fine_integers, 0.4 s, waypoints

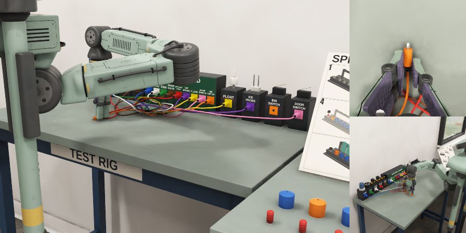R 538 166 22, -3 -1 -100, 2 100 -1, 12. Base. Camera -339 -953 394, 72 65 -26, 67 -74 1
53754,16612,2168,-271,-31080,87,1161,0,0,0

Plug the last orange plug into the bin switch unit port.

54338,15549,7560,-3152,-30895,-32,682,13,6,-1
